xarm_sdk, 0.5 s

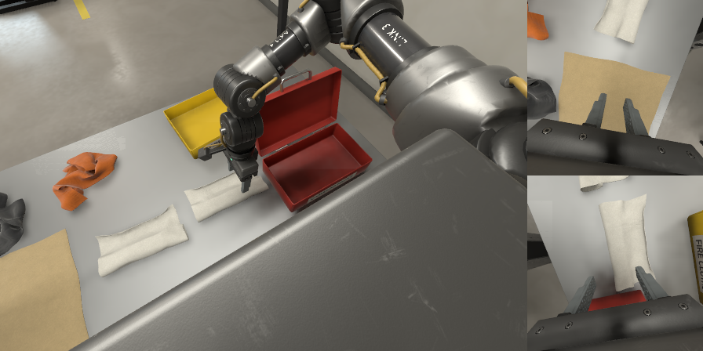R 421 -140 143, 1 14 -99, 100 -2 0, 70. L 439 456 174, 1 -14 -99, -100 0 -1, 31. Base. Head -31 61. Camera 106 -34 741, 41 -25 -87, -52 -86 0
right.set_servo_cartesian([421.5, -140.5, 142.6, 179.7, -7.8, 88.8])
right.set_gripper_position(545)
left.set_servo_cartesian([438.8, 456.2, 173.9, -179.6, -7.9, -90.2])
left.set_gripper_position(239)
base.move(0.0, 0.0, 0.0)
head.move(-31.1, 61.0)

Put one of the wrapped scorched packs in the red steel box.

right.set_servo_cartesian([431.4, -111.7, 83.8, 179.7, -7.9, 88.8])
right.set_gripper_position(576)
left.set_servo_cartesian([438.8, 456.2, 173.8, -179.6, -8.0, -90.2])
